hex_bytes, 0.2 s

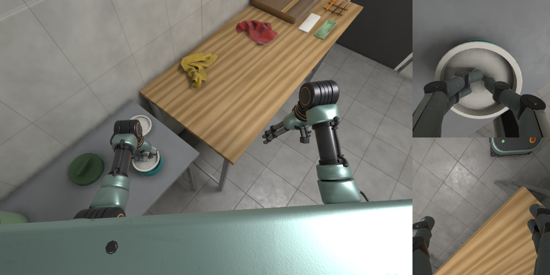R 287 645 337, 0 100 0, -100 0 -6, 126, tips 0 -75 146, 12 74 147, -12 74 147. L -259 818 331, 0 100 0, 100 0 6, 8, tips 0 13 144, 12 -6 145, -12 -19 146. Base. Camera 1658, 0 89 46, 100 0 0

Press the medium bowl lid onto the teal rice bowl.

800800800800800800000800800800800800800800800800801804897800800800FFF800800800800800800800800800800800800
